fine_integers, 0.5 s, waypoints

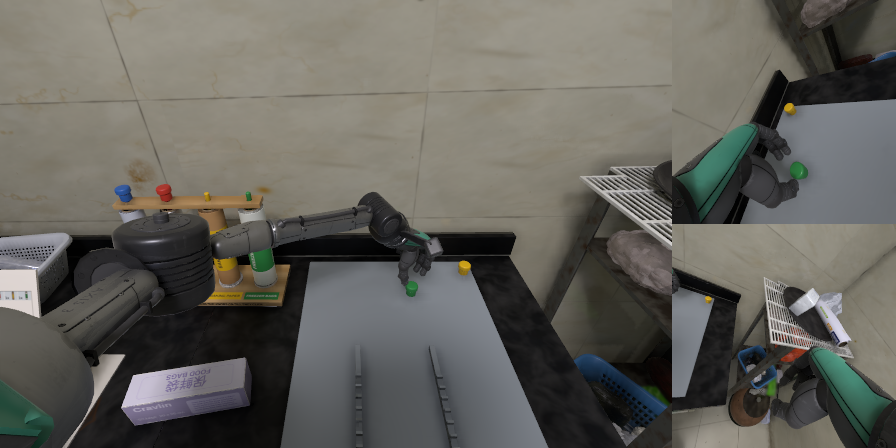R 394 -301 1131, 0 0 -100, 99 -14 0, 11, tips 14 28 124, 15 65 125, 7 44 74, -10 41 66, -22 39 60. L 662 129 861, 0 0 -100, -92 39 1, 36, tips 15 -21 124, 24 -72 125, 6 -72 125, -10 -40 66, -22 -39 59. Base. Head 25 30. Camera 118 39 1360, 74 37 -56, 43 -90 -3
39436,-30073,113127,23731,20580,54,1130,1444,2806,12391,1502,6500,12525,664,4373,7365,-983,4063,6610,-2156,3866,5988,66201,12924,86053,17276,-26222,-105,3576,1476,-2136,12430,2375,-7203,12527,629,-7221,12527,-994,-4032,6584,-2154,-3917,5934,0,0,0,4414,5236

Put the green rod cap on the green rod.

39478,-30012,113083,23810,20501,106,1213,1381,2768,12392,1489,6494,12585,656,4410,7321,-986,4055,6539,-2136,3862,5994,66209,12852,83450,17280,-26238,-94,3512,1490,-2140,12432,2372,-7183,12524,625,-7201,12522,-997,-4032,6583,-2097,-3911,5910,-10,-8,3,4417,5236
